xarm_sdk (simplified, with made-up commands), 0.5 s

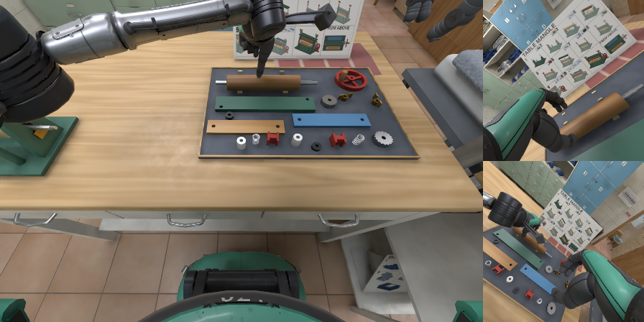R 446 -239 277, 1 0 -100, 100 9 1, 34, tips 20 24 124, 21 73 126, 4 73 126, -15 134 108, -39 124 85. L 644 -48 103, 21 2 -98, -98 2 -21, 53, tips 15 -13 125, 24 -81 126, 7 -81 125, -10 -40 66, -21 -39 60. Base. Head 0 46. Camera 179 -1 380, 50 0 -86, 0 -100 0
right.set_servo_cartesian([445.6, -238.7, 277.0, 179.4, -0.1, 94.9])
right.set_gripper_position(300)
right.move_thumb(19.5, 23.9, 124.3)
right.move_index(21.2, 72.8, 125.9)
right.move_middle(4.2, 72.7, 125.7)
right.move_ring(-15.4, 134.1, 107.6)
right.move_little(-38.5, 123.5, 84.7)
left.set_servo_cartesian([643.5, -48.3, 102.7, -167.8, 1.1, -90.7])
left.set_gripper_position(468)
left.move_thumb(14.8, -12.9, 124.5)
left.move_index(23.5, -80.7, 125.9)
left.move_middle(6.6, -80.8, 125.5)
left.move_ring(-10.0, -40.0, 66.0)
left.move_little(-21.0, -38.9, 59.7)
base.move(0.0, 0.0, 0.0)
head.move(0.0, 46.0)

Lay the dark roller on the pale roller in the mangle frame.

right.set_servo_cartesian([445.4, -238.1, 277.0, 179.4, -0.1, 94.9])
right.set_gripper_position(299)
right.move_thumb(19.1, 23.5, 124.8)
right.move_index(21.9, 72.6, 125.9)
right.move_ring(-15.4, 133.3, 108.0)
left.set_servo_cartesian([647.9, -59.4, 99.3, -167.4, 0.9, -90.7])
left.set_gripper_position(471)
left.move_thumb(14.9, -12.6, 124.5)
left.move_index(23.5, -80.9, 125.9)
left.move_middle(6.5, -80.9, 125.5)
left.move_ring(-10.0, -40.1, 65.8)
left.move_little(-21.2, -39.4, 59.5)
base.move(0.1, 0.0, 0.0)
